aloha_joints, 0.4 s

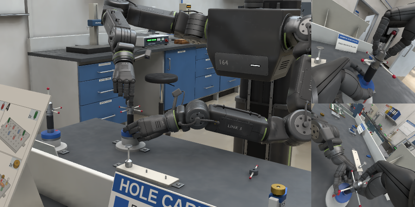R joints 113 56 -122 115 87 -37 16, 502 -161 140, 1 0 -100, 71 70 1, 3, tips 9 28 104, 16 50 106, 5 38 58, -9 34 52, -18 34 47. L joints 30 11 -52 93 39 -32 65, 497 -154 60, -12 -91 -41, -99 14 -2, 23, tips 13 -15 105, 13 -64 105, 5 -37 62, -8 -34 56, -18 -33 50. Torso joints 692. Base. Camera 1348 604 416, -76 -60 -24, -62 78 1
[0.521, 0.191, -0.899, 1.628, 0.684, -0.555, 1.130, 0.29, 0.013, -0.015, 0.105, 0.013, -0.064, 0.105, 0.005, -0.037, 0.062, -0.008, -0.034, 0.056, -0.018, -0.033, 0.050, 1.979, 0.969, -2.134, 1.998, 1.517, -0.639, 0.275, 0.04, 0.009, 0.028, 0.104, 0.016, 0.050, 0.106, 0.005, 0.038, 0.058, -0.009, 0.034, 0.052, -0.018, 0.034, 0.047, 0.692, 0.000, 0.000, 0.000]

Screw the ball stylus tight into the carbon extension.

[0.524, 0.185, -0.905, 1.603, 0.690, -0.567, 1.132, 0.35, 0.011, -0.015, 0.105, 0.005, -0.074, 0.104, 0.005, -0.037, 0.063, -0.008, -0.033, 0.056, -0.018, -0.033, 0.050, 1.978, 0.967, -2.133, 1.993, 1.524, -0.640, 0.269, 0.06, 0.015, 0.024, 0.104, 0.013, 0.053, 0.106, 0.005, 0.038, 0.058, -0.009, 0.034, 0.052, -0.018, 0.034, 0.046, 0.691, 0.000, 0.000, 0.000]
